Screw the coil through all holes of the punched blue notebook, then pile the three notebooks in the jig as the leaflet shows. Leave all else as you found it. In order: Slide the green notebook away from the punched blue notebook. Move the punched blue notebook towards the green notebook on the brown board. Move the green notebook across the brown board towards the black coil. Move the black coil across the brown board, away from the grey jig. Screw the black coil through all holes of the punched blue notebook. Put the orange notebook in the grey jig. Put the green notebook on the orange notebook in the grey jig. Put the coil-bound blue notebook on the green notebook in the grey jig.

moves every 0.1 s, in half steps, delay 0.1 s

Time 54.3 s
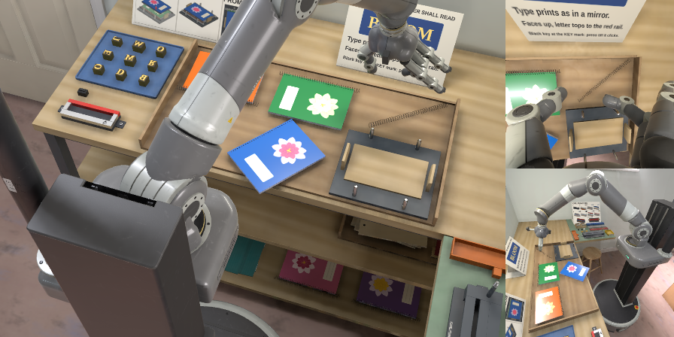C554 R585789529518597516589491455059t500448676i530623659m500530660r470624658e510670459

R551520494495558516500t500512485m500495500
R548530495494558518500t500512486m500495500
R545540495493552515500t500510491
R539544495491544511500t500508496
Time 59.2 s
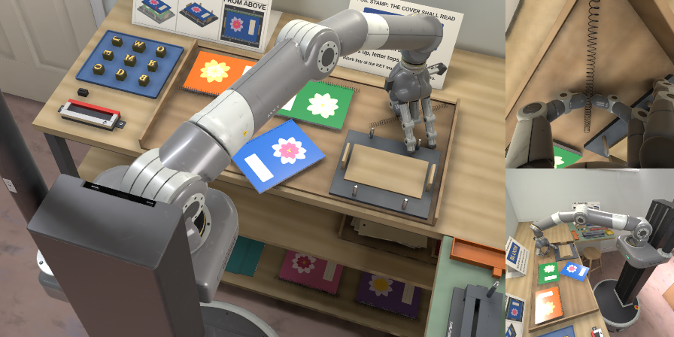C554 R594825523501600494531493405005t500483658i530613667m500512660r470614665e523715471

R499494502
R499490502
R502488501
R500486500
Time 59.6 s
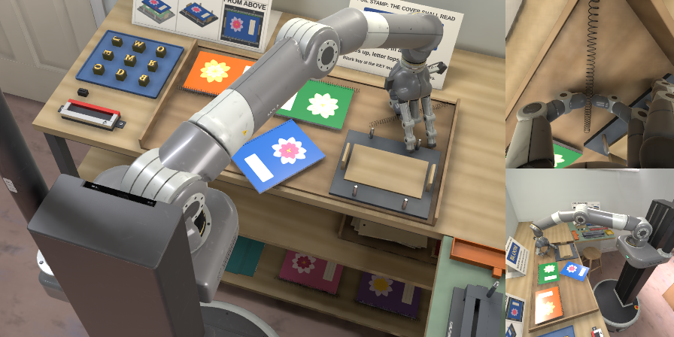C554 R594824523501600494531494405005t500483658i530611668m500512660r470609668e523714471

R500480500
R500472500
R500460500
R500448500
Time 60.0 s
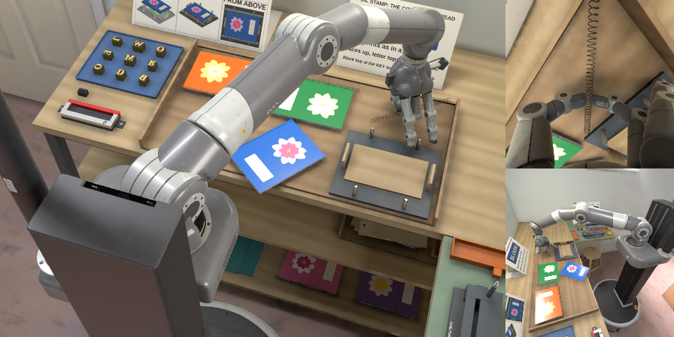C554 R594819523501600494531494405005t500483658i530611668m500512660r470608669e522711471

R500446500
R498460499
R500476500
hold
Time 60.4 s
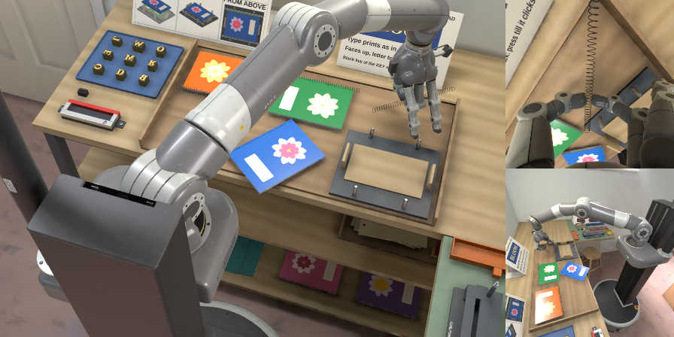C554 R594809523502600495531494405005t500483658i530611668m500512660r470608669e521704470

R500498500
hold
hold
R484498498500498500500
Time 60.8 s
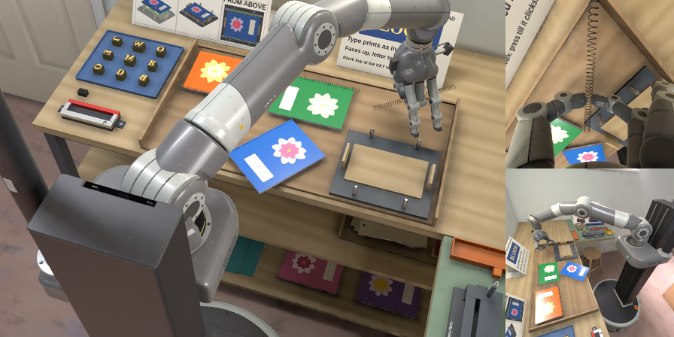C554 R594808523501600494531494405005t500483658i530611668m500512660r470608669e520703470

R467494494500494500500
R442490490500490500500
R426488484500486500500
R416488484500484500500
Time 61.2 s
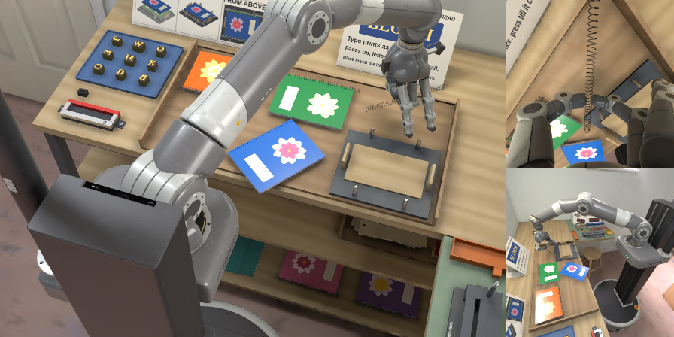C554 R587807521502600495535494407005t500483658i530611668m500512660r470608669e516695471

R414488483500486500500e456428491
R414490483499486502500
R416492484499486502500
R417494483499486502500
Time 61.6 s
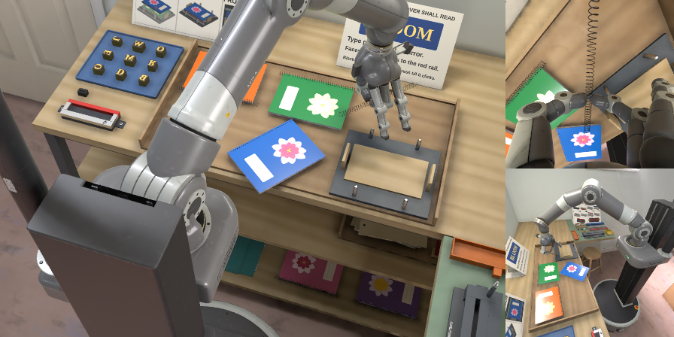C554 R568804518502600495546495411005t500483658i530611668m500512660r470608669e505678469

R416494484499484502500
R416496484499484502500
R416500484499486502500
R416500484499486502500
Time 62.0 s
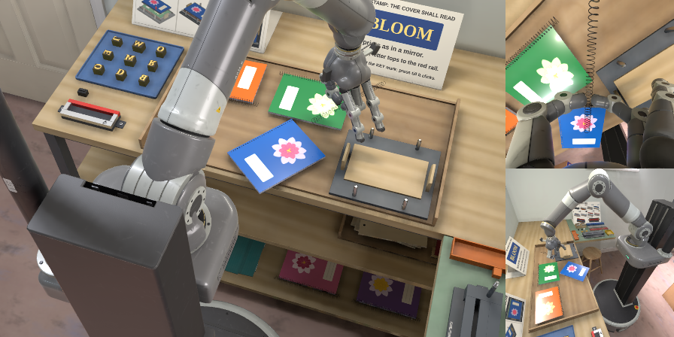C554 R550803514503600496556495417005t500483658i530611668m500512660r470608669e496667466

R414500483499484502500
R415500481500484500500
R417500483500486500500
R416500484500486503500
